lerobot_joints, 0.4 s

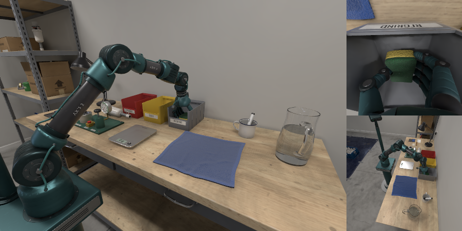R joints 18 40 74 -8 51 -101, 720 -198 58, 26 0 -97, 0 100 0, 47, tips 0 -36 144, 35 28 146, 12 30 147, -12 29 147, -35 28 146. Camera -130 -651 423, 79 50 -35, 53 -85 -2
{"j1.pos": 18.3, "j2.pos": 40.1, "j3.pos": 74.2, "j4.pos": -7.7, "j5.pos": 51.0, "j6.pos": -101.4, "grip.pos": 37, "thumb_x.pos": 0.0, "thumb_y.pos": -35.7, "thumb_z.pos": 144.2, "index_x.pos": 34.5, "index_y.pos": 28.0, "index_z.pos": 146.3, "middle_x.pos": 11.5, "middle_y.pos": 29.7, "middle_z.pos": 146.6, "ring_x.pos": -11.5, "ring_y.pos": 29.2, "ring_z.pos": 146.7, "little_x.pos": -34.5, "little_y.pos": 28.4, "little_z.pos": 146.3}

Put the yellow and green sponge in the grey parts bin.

{"j1.pos": 18.2, "j2.pos": 41.7, "j3.pos": 75.1, "j4.pos": -7.3, "j5.pos": 48.5, "j6.pos": -101.9, "grip.pos": 25, "thumb_x.pos": 0.0, "thumb_y.pos": -30.4, "thumb_z.pos": 144.1, "index_x.pos": 34.5, "index_y.pos": 26.6, "index_z.pos": 146.4, "middle_x.pos": 11.5, "middle_y.pos": 27.4, "middle_z.pos": 146.0, "ring_x.pos": -11.5, "ring_y.pos": 27.0, "ring_z.pos": 146.6, "little_x.pos": -34.5, "little_y.pos": 27.0, "little_z.pos": 146.1}
